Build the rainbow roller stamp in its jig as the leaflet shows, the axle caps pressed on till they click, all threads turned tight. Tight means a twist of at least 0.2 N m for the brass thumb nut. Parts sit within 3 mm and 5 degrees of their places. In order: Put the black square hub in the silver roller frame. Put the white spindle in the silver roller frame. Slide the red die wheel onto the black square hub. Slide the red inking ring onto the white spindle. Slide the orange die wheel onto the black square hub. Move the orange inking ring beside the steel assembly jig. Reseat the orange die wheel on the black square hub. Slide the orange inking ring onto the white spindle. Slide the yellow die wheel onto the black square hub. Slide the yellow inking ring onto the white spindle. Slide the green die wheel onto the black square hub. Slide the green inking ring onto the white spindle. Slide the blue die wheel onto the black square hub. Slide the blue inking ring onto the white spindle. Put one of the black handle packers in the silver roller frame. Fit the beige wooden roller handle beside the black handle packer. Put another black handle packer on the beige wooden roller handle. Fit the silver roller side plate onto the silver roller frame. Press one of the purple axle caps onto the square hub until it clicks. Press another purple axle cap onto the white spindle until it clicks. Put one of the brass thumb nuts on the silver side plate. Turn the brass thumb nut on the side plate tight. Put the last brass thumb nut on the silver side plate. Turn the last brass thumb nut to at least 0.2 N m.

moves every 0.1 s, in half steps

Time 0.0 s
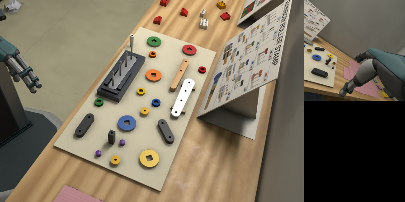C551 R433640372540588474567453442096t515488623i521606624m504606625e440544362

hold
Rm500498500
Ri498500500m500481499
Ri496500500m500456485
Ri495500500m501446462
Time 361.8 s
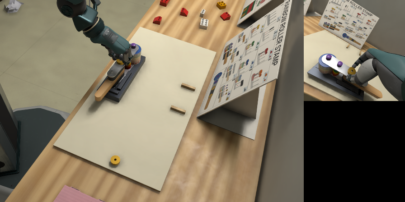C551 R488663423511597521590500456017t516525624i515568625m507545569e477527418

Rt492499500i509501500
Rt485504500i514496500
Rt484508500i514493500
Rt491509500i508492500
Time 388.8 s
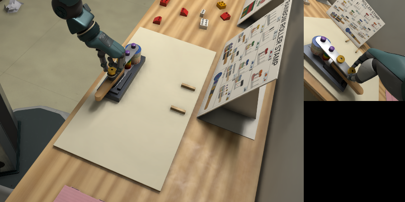C551 R483663411500600500597500474011t514529625i515565626m507545570e474524409

Rt501496499i500504499
Rt499496500i501504500
R500500500t495499500i506502500
Rt489502500i511498500
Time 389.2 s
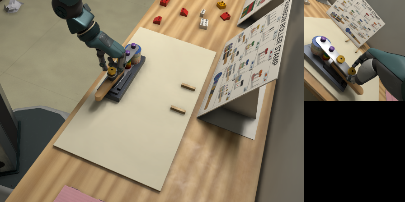C551 R483663411500600500597500474017t513525625i517568625m507545570e474524409

Rt486506500i514494500
Rt489508500i510493500
Rt497509500i503492500
Rt505511499i496490498
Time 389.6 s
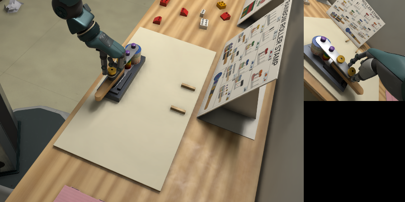C551 R483663411500600500597500474006t499532625i531561625m507545570e474524409

Rt509512499i493488497
Rt511508499i495492497
Ri495492497
Rt511508499i495492497
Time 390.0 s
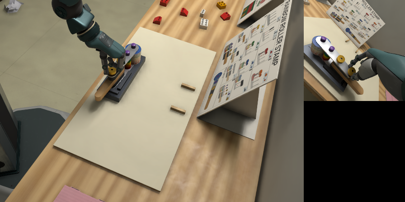C551 R483663411500600500597500474003t502533625i528559625m507545570e474524409

Rt511508498i494492497
Rt512509498i494492497
Rt512510497i494492496
Rt512511497i494491496
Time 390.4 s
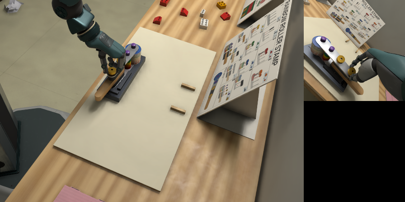C551 R483663411500600500597500474009t506530625i522563626m507545570e475524409

Rt511512496
Rt510513497i497489497
Rt504500500i498501500
Rt502497500i499503500
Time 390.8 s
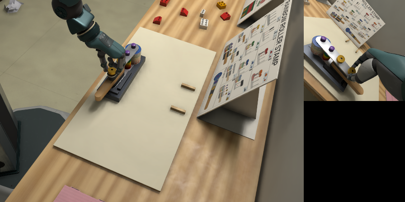C551 R483663411500600500597500474012t514528625i515565626m507545570e475524409

Rt501496500i500504500
Rt497498499i503503499
Rt491501500i509500500
Rt486505500i513496500
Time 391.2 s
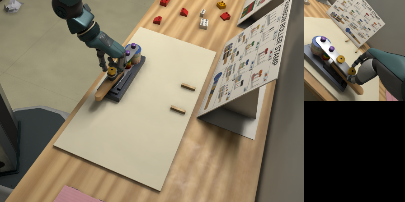C551 R483663411500600500597500474017t511525625i519568625m507545570e474524409

Rt487507500i513493500
Rt493508499i506492499
Rt502510499i499491499
Rt508512499i494489498
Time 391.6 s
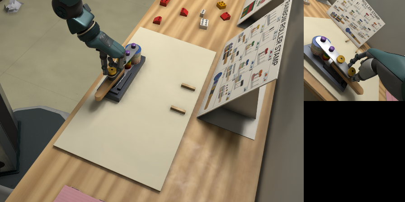C551 R483663411500600500597500474003t499534625i530559625m507545570e474524409

Rt510511499i494489497
Rt510508500i495492498
Rt511507499i495492497
Ri494493497
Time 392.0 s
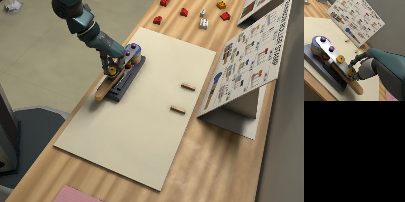C551 R483663411500600500597500474004t502533625i527559626m507545570e474524409

Rt512508498i494492496
Rt512509497i494492496
Rt512510497i494491496
Rt512511497i495490497
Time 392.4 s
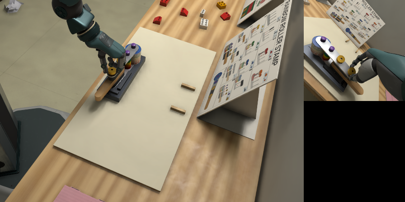C551 R483663411500600500597500474009t508529625i521563625m507545570e475524409

Ri496489497
Rt509513497i498489497
Rt503499499i498502499
Rt501496499i500505499
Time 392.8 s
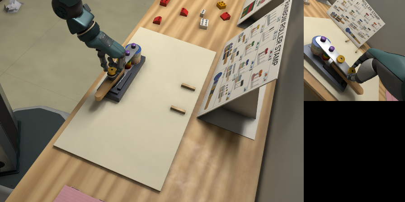C551 R483663411500600500597500474012t515528625i515565626m507545570e474524409

Rt499497500i502504500
Rt494499500i507501500
Rt488503500i512497500
Rt485507500i513494500
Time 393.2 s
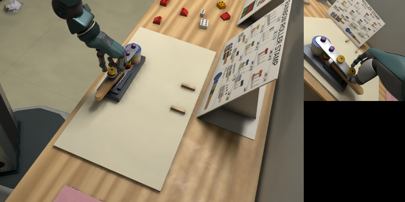C551 R483663411500600500597500474015t508526625i523568625m507545570e474524409

Rt490508500i509493500
Rt499509499i502492499
Rt507511499i496489498
Rt509512499i493488497
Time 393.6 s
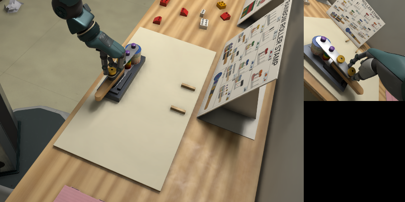C551 R483663411500600500597500474002t500534625i530558625m507545570e474524409

Rt510508500i494492498
Rt510507499
Rt511507499i495492497
Rt511508498i494492497
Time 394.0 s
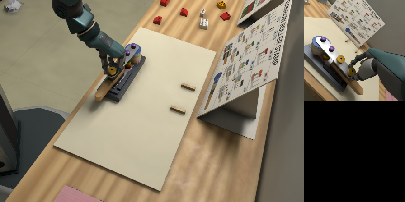C551 R483663411500600500597500474005t503532625i527560626m507545570e474524409

Rt512509497i494492496
Rt512510497i494492496
Rt512511497i495491496
Rt511512497i495490497
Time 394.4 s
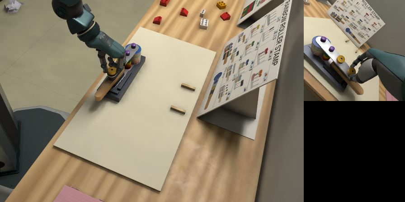C551 R483663411500600500597500474010t509529625i520564625m507545570e475524409

Rt510513497
Rt504500500i498501500
Rt501497500i499504500
Rt500496499i500504499
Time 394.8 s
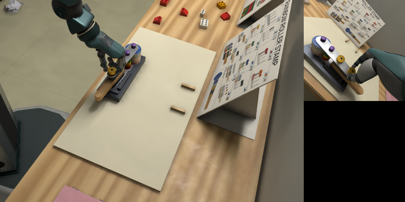C551 R483663411500600500597500474014t514527625i515566626m507545570e474524409

Rt496498499i504502499
Rt490501500i510499500
Rt486506500i514495500
Rt487508500i512493500
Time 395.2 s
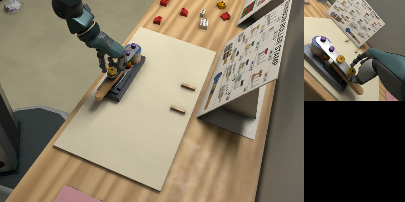C551 R483663411500600500597500474014t505526625i525567625m507545570e474524409

Rt495509500i505492500
Rt504510500i498490499
Rt509512499i493488497
Rt511508499
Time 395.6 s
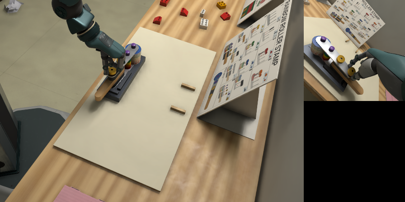C551 R483663411500600500597500474002t501534625i529558625m507545570e474524409

Ri495492497
Rt511507499i495492497
Ri494493497
Rt512508498i494493497
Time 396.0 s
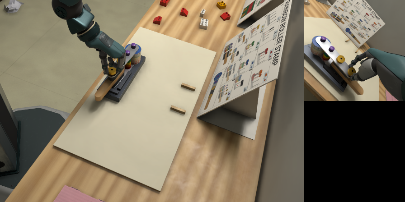C551 R483663411500600500597500474005t503532625i526560626m507545570e475524409

Rt512509497i494492496
Rt512511496i494491496
Rt512512497
Ri497489497
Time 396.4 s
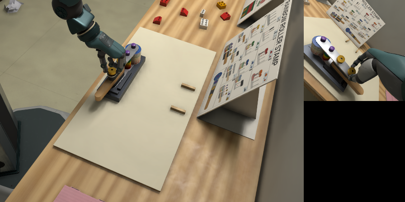C551 R483663411500600500597500474011t511528625i518564625m507545570e475524409

Rt504501500i497500500
Rt502498499i498503500
Rt501496499i499504499
Rt499498500i503503500
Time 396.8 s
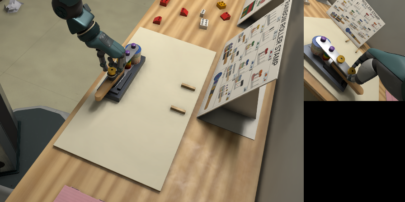C551 R483663411500600500597500474015t514526625i515567625m507545570e475524409

Rt493500500i508501500
Rt487504500i513496500
Rt486507500i513493500
Rt492508500i508493500
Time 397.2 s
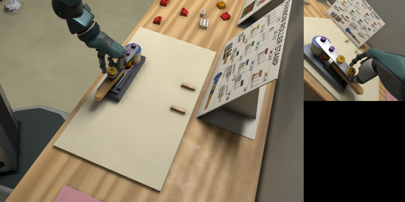C551 R483663411500600500597500474012t502528625i528565625m507545570e474524409

Rt500510500i500491499
Rt507512499i494489497
Rt509512499i493488497
Rt511507499i495492497
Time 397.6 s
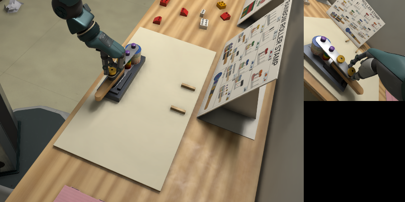C551 R483663411500600500597500474002t501535625i528559625m507545570e474524409

Ri495492497
Rt511507499
Rt511508498i494493497
Rt512509497i494492496
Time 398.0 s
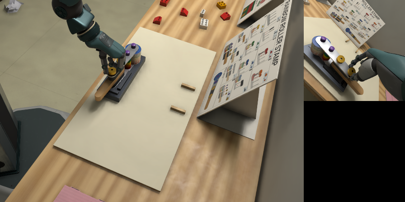C551 R483663411500600500597500474006t504532625i525561626m507545570e475524409

Rt513510497i494492496
Rt512511497i495490497
Rt511512497i496490497
hold
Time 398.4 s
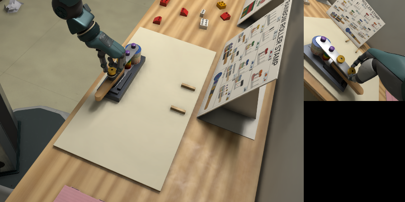C551 R483663411500600500597500474011t512528625i517564626m507545570e475524409

Rt503499500i497501500
Rt502497500i499504500
Rt500497499
Rt495499499i505502499
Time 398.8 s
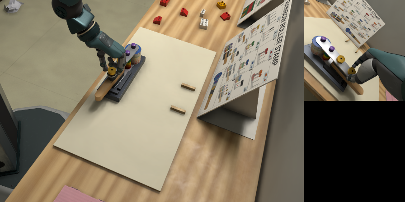C551 R483663411500600500597500474016t514525625i515568626m507545570e475524409

Rt489502500i511498500
Rt486506500i514495500
Rt489508500i510493500
Rt497509499i504492499
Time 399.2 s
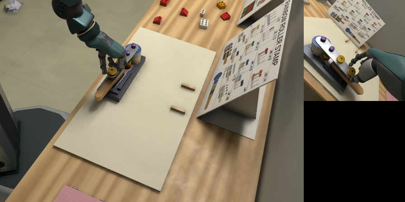C551 R483663411500600500597500474009t500530625i530563626m507545570e474524409

Rt505511499i497490498
Rt509512499i493488497
Rt510507500i494492498
Rt510507500
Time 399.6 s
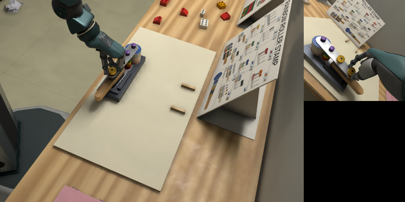C551 R483663411500600500597500474002t501534625i527559625m507545570e474524409

Rt511507499i496493497
Rt511508498i495492496
Rt512509497i494492496
Rt512509497i494492496
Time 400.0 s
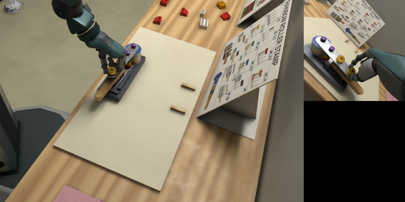C551 R483663411500600500597500474007t505531625i524561625m507545570e475524409

Rt512511497i494491497
Rt511512497i495490497
Rt510513497
Rt504500500i497500500
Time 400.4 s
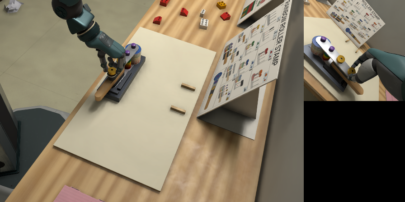C551 R483663411500600500597500474011t513528625i516565626m507545570e475524409

Rt502497500i499503500
Rt501497499i499504499
Rt497498499i503503499
Rt491501500i509500500
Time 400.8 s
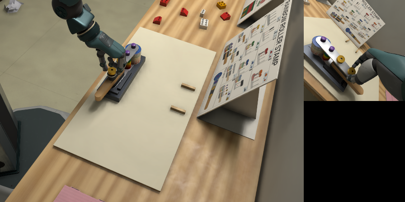C551 R483663411500600500597500474016t514525625i516568625m507545570e475524409

Rt486504500i513496500
Rt487507500i513493500
Rt494508500i507492500
Rt502510500i499491499
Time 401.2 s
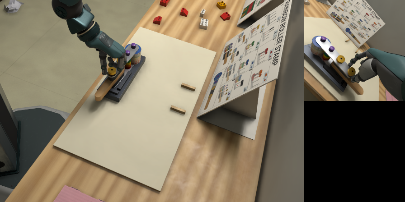C551 R483663411500600500597500474008t499531625i531562625m507545570e474524409

Rt509512499i494488498
Rt510512499i494489497
Rt511507499i495492497
Ri495493497
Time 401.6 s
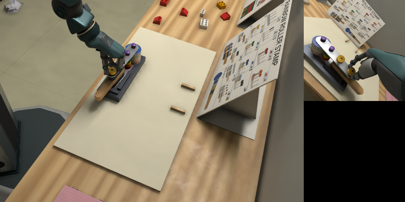C551 R483663411500600500597500474002t501534625i528558625m507545570e474524409

Rt511507499i494493497
Rt512508498i494493497
Rt512509497i494492496
Rt512510497i494491496
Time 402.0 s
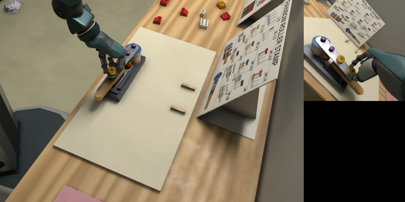C551 R483663411500600500597500474008t506530625i523562626m507545570e475524409

Rt511512496i495491496
Rt510513497i496490497
hold
Rt503499500i498502500
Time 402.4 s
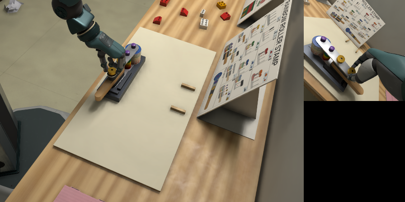C551 R483663411500600500597500474011t514529625i515565626m507545570e475524409

R500500500t501496500i499505500
Rt499496500i501504500
Rt494499499i507501500
Rt488503500i512497500
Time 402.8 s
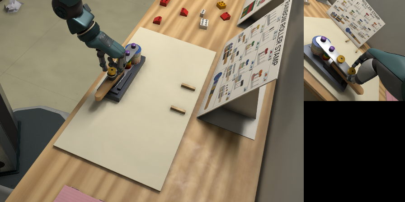C551 R483663411500600500597500474017t512525625i517568626m507545570e475524409

Rt486507500i514494500
Rt490508500i509493500
Rt499509499i502492499
Rt506511499i495489498
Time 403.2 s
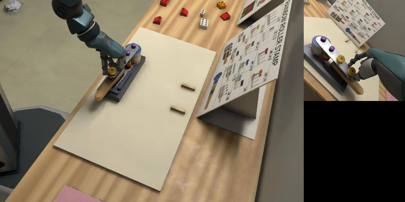C551 R483663411500600500597500474005t499533625i531561626m507545570e475524409

Rt510512499i494488497
Rt511507500i495492498
Rt511507499
Rt511507499i494493497
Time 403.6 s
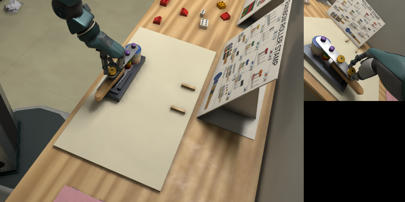C551 R483663411500600500597500474004t502533625i528559626m507545570e475524409

Rt511508498
Rt512509497i494492496
Rt512510497i494492496
Rt512511497i494491496
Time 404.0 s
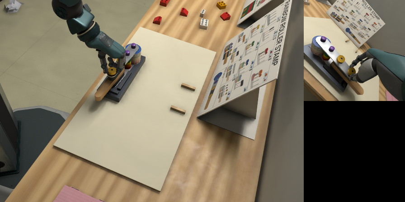C551 R483663411500600500597500474009t508530625i522563626m507545570e475524409

Rt510512497
Rt509513497i498489497
Rt503500500i498501500
Rt502497499i499504500
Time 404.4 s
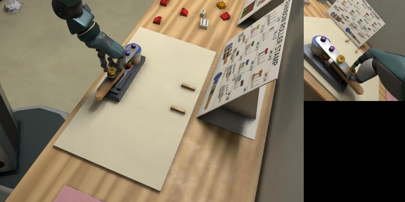C551 R483663411500600500597500474012t514528625i516565626m507545570e475524409

Rt501496499i500504499
Rt496498500i504503500
Rt490501500i510499500
Rt485505500i513495500
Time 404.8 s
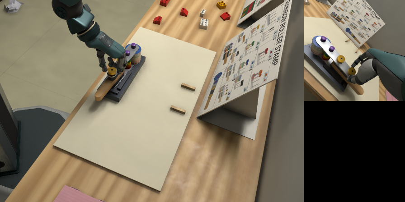C551 R483663411500600500597500474016t510525625i520569626m507545570e475524409

Rt487508500i511493500
Rt495509500i504492500
Rt504511499i498490498
Rt510512499i494488497
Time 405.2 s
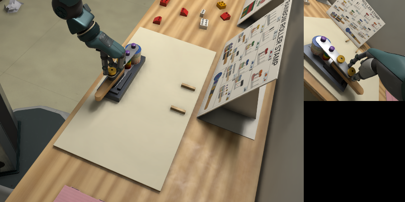C551 R483663411500600500597500474003t499534625i530559625m507545570e475524409

Rt511508500
Ri495492498
Rt511507499i495493497
Rt511508498i494493496
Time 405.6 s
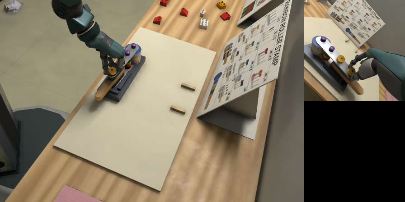C551 R483663411500600500597500474004t502533625i527559626m507545570e475524409

Rt512508497i494492496
Rt512509497i494492496
Rt512511497i494491497
Rt511512497i495490497
